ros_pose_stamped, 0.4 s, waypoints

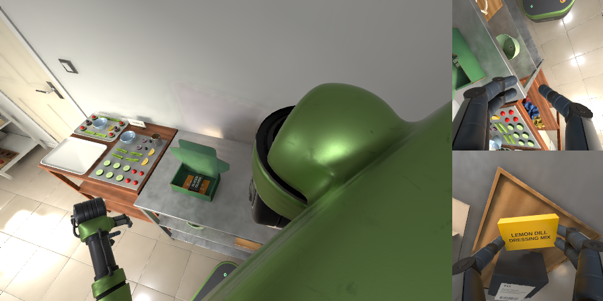R 248 -665 927, -9 -19 -98, 88 -48 1, 77, tips 0 -44 145, 12 50 147, -12 50 146. L 548 54 1034, 2 -31 -95, 15 94 -30, 34, tips 0 26 145, 12 -25 147, -12 -25 147. Base. Head -50 52. Camera 81 -61 1835, 39 -47 -79, -77 -64 0
right_pose: {position: {x: 0.2480, y: -0.6647, z: 0.9270}, orientation: {x: 0.855, y: 0.507, z: -0.087, w: 0.060}}
right_gripper: {position: 0.0769}
right_thumb: {thumb_x: 0.0000, thumb_y: -0.0438, thumb_z: 0.1447}
right_index: {index_x: 0.0115, index_y: 0.0503, index_z: 0.1466}
right_middle: {middle_x: -0.0115, middle_y: 0.0501, middle_z: 0.1465}
left_pose: {position: {x: 0.5481, y: 0.0544, z: 1.0342}, orientation: {x: 0.074, y: 0.985, z: -0.157, w: 0.023}}
left_gripper: {position: 0.0342}
left_thumb: {thumb_x: 0.0000, thumb_y: 0.0264, thumb_z: 0.1454}
left_index: {index_x: 0.0115, index_y: -0.0250, index_z: 0.1465}
left_middle: {middle_x: -0.0115, middle_y: -0.0247, middle_z: 0.1466}
base: {forward: 0.0000, left: 0.0000, turn_left: 0.000}
head: {pan: -0.872, tilt: 0.908}

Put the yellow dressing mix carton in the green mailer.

right_pose: {position: {x: 0.3974, y: -0.6506, z: 0.9996}, orientation: {x: 0.736, y: 0.666, z: -0.036, w: 0.111}}
right_gripper: {position: 0.0621}
right_thumb: {thumb_x: 0.0000, thumb_y: -0.0108, thumb_z: 0.1371}
right_index: {index_x: 0.0115, index_y: 0.0224, index_z: 0.1444}
right_middle: {middle_x: -0.0115, middle_y: 0.0152, middle_z: 0.1415}
left_pose: {position: {x: 0.5485, y: 0.0547, z: 1.0338}, orientation: {x: 0.074, y: 0.985, z: -0.157, w: 0.023}}
left_thumb: {thumb_x: 0.0000, thumb_y: 0.0265, thumb_z: 0.1451}
left_index: {index_x: 0.0115, index_y: -0.0253, index_z: 0.1465}
left_middle: {middle_x: -0.0115, middle_y: -0.0246, middle_z: 0.1465}
base: {forward: -0.0002, left: 0.0000, turn_left: 0.000}
